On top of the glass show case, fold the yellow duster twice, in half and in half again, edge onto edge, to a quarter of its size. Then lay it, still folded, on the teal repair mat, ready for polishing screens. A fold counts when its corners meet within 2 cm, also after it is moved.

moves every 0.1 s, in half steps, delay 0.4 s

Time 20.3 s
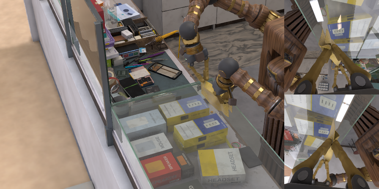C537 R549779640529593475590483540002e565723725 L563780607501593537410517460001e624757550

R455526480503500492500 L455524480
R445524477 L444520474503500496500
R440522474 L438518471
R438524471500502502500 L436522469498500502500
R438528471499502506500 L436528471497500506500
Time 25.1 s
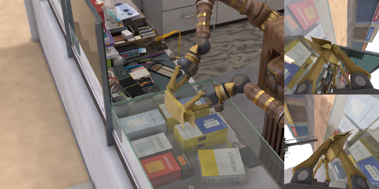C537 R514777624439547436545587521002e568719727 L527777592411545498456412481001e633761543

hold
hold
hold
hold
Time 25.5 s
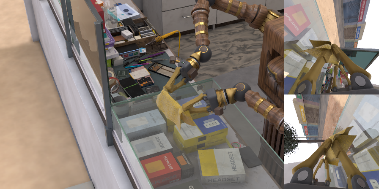C537 R511776623432530433529595513002e562729730 L525776591405530496471405487001e634766543

hold
hold
hold
hold
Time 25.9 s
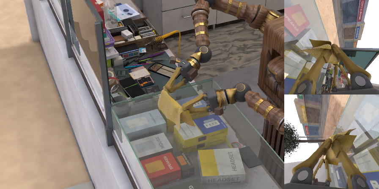C537 R511776622432529433528595513002e562730730 L525776591404529495472405488001e634767543

hold
hold
hold
hold
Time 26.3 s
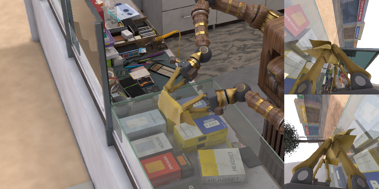C537 R511776622432529433528595513002e562730730 L525776591404529495472405488001e634767543

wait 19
R513498506506500487500 L513500506507500485500
R524500512513500472500 L527502511513500472500
R545500522519500461500 L545500520519500461500e489466504
R562502529522500455500e528444476 L562502527520500455500e491466505
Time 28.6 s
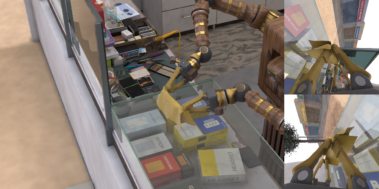C537 R511776622432529433528595513002e562730730 L525776591404529495472405488001e634767543

R579504536522500453500e559408474 L577502535520500453500e493468505
R590508542522500451500e573402466 L588504541521502451500e495470503
R598508545522500451500e584398459 L596504545522500453500
R598504547522502453500e565428475 L600504545522500453500
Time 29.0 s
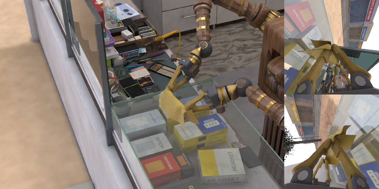C537 R515777624437543435541589519002e565723729 L529777593409542498459411481001e634763542

R594504544520502453500 L596506545522500453500
R590504542520502455500 L590506544521502451500
R587508537522500453500 L582504540522500451500
R578508533522498451500 L573504537522500451500
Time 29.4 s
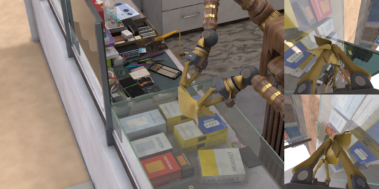C537 R529778630452565442563572529002e576708729 L542778599423564504438427472001e635757542

R564508527522498451500 L560502528522500453500e475498516
R553504521522498453500 L547502522520500455500e473504516
R536502514516498466500 L532502516516502468500e475510514
Le480512511
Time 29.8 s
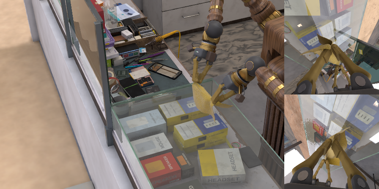C537 R542778636469581450579551534002e583701731 L556779605443581512421449465001e636753542

L510498504503500492500
R506498503501500496500 L504498503
hold
L502498502
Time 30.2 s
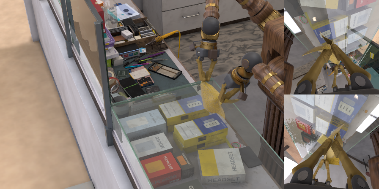C537 R550779639489590459588528538002e577707734 L563779608462590521412472461001e634751543

hold
hold
hold
hold
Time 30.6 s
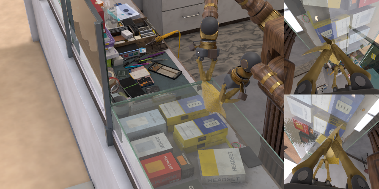C537 R550779640492591459589526539002e576708734 L563780608464591521412474461001e634751544

hold
hold
hold
hold
